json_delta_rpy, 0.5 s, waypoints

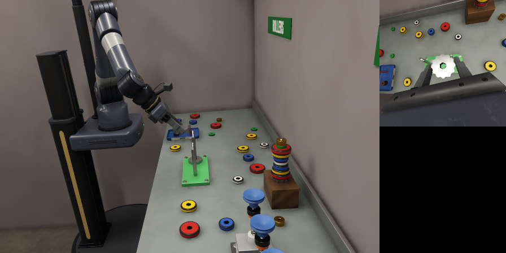R 399 -348 203, 63 13 -76, 20 -98 0, 57. Base. Camera 487 -1329 580, -5 93 -36, 100 2 -9

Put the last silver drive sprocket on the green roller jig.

{"arm": {"position": {"x": -18.5, "y": -29.3, "z": -12.3}, "rotation": {"roll": 0.0, "pitch": 0.0, "yaw": -1.5}, "grip": 0.45}}
